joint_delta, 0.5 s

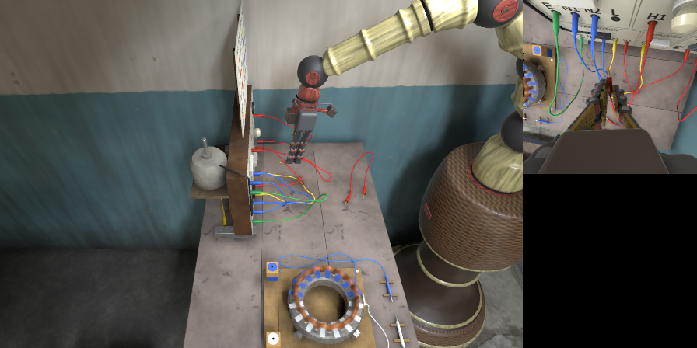R joints 3 17 23 80 9 51 -18, 698 -1 230, 15 11 -98, 18 -98 -8, 9. Torso joints 229. Base. Camera 764 782 984, 3 -68 -73, -100 -1 -3

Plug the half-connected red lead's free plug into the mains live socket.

R490601466392487521628491 B500500500
